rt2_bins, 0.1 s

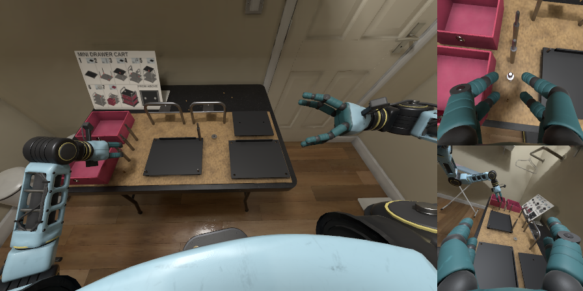R 365 -315 307, 33 93 -16, 90 -25 36, 112, tips 19 -66 131, 19 66 131, -19 66 131, -19 -66 131. L 506 330 121, 54 -4 -84, -6 -100 0, 35, tips 18 25 131, 19 -26 131, -19 -25 131, -19 25 131. Base. Camera 123 -15 600, 57 -11 -82, -19 -98 0

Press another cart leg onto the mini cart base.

0 128 128 128 128 128 128 0 128 128 128 128 128 128 128 128 128 128 128 128 129 128 121 128 128 128 176 128 128 128 128 128 128 128 128 128 128 128 128 128 128 128
